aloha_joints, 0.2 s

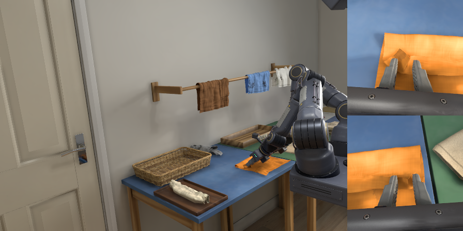R joints 2 56 5 129 22 -55 -29, 472 -150 25, 71 0 -70, -1 -100 0, 24. L joints -68 81 -43 119 13 -26 42, 472 19 25, 71 0 -71, 0 -100 0, 24. Torso joints 523. Base. Camera -456 1273 631, 76 -62 -20, -64 -76 -9
[-1.191, 1.405, -0.749, 2.080, 0.228, -0.447, 0.738, 0.22, 0.029, 0.983, 0.081, 2.252, 0.376, -0.961, -0.513, 0.22, 0.523, 0.000, 0.000, 0.000]

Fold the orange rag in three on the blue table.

[-1.085, 1.268, -0.705, 2.026, 0.094, -0.262, 0.695, 0.22, -0.029, 0.892, 0.042, 2.201, 0.556, -0.695, -0.632, 0.22, 0.523, 0.000, 0.000, 0.000]
